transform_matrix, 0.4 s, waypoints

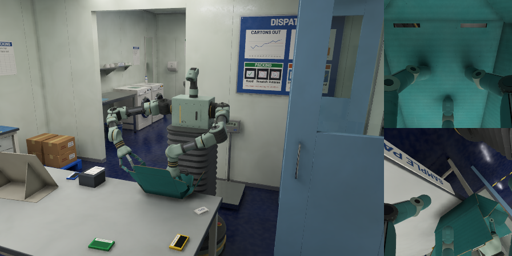R 438 -273 888, 7 55 -83, -30 81 50, 94, tips 0 -36 147, 81 47 141, -31 18 147. L 494 35 818, 0 0 -100, 86 52 0, 56, tips 0 35 146, 32 -18 147, -31 -18 147. Base. Camera 1931 635 1619, -91 -31 -26, -32 95 1
right matrix: -0.952 -0.297 0.074 0.438 -0.211 0.811 0.546 -0.273 -0.223 0.504 -0.834 0.888; gripper: 0.094; thumb: 0.000 -0.036 0.147; index: 0.081 0.047 0.141; middle: -0.031 0.018 0.147
left matrix: -0.517 0.856 0.002 0.494 0.856 0.517 0.000 0.035 -0.001 0.001 -1.000 0.818; gripper: 0.056; thumb: 0.000 0.035 0.146; index: 0.032 -0.018 0.147; middle: -0.031 -0.018 0.147
base: 0.000 0.000 0.000

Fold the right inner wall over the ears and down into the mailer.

right matrix: -0.951 -0.301 0.065 0.438 -0.198 0.759 0.620 -0.241 -0.236 0.577 -0.782 0.868; gripper: 0.095; index: 0.082 0.047 0.141
left matrix: -0.523 0.852 -0.001 0.492 0.852 0.523 -0.006 0.035 -0.005 -0.004 -1.000 0.810; gripper: 0.060; thumb: 0.000 0.035 0.147; index: 0.033 -0.020 0.148; middle: -0.035 -0.020 0.148
base: -0.001 0.000 0.000
